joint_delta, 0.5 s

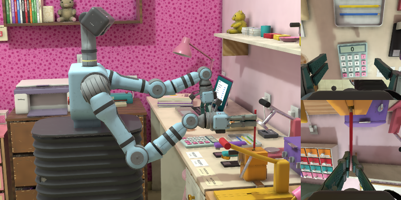R joints 24 13 104 -2 -40 -166, 616 -298 233, 99 -12 0, 12 99 0, 6. L joints 70 0 42 0 -106 0, 580 212 114, 10 0 -99, 0 -100 0, 120. Torso joints 237. Camera 38 -1960 657, 12 97 -19, 99 -12 -2

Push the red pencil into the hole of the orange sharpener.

R489500488495522506494 L502500495500503500500
